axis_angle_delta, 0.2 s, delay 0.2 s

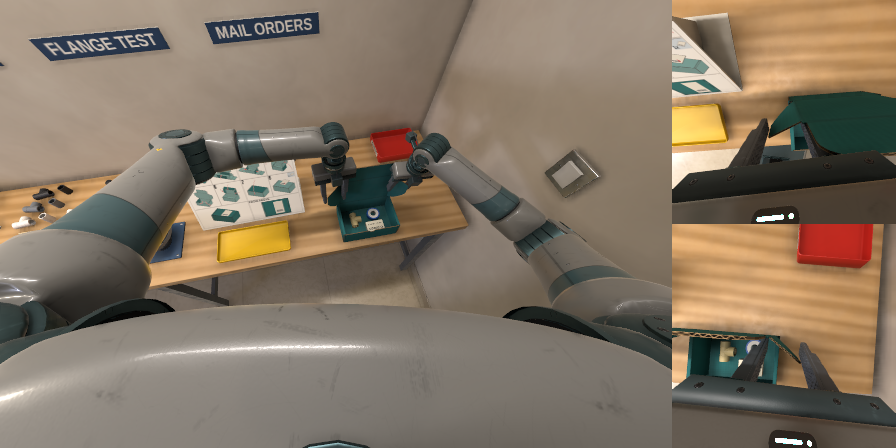R 625 -221 156, 28 6 -96, 15 -99 -2, 57. L 572 15 157, 0 0 -100, 28 -96 0, 58. Base. Head 1 63. Camera 121 -1 832, 45 1 -89, 2 -100 0

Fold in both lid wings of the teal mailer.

right position: -0.5 -1.7 0.0; rotation: 0.09 -0.93 0.36 12.1; gripper: 5.2
left position: -0.8 1.1 0.0; rotation: 0.01 0.00 -1.00 3.5; gripper: 5.1
base: 0.0 0.0 0.0
